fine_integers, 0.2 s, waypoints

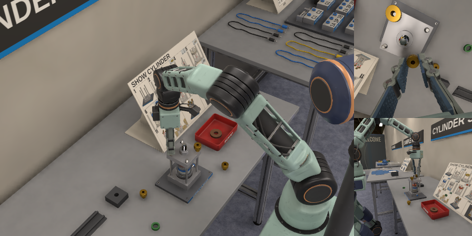R 492 -39 183, -1 -1 -100, -60 80 -1, 24. Camera -104 858 1289, 40 -62 -67, -85 -53 -1
49204,-3903,18263,9823,-29742,147,2400

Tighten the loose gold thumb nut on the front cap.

49202,-3907,18263,5720,-30783,126,1406
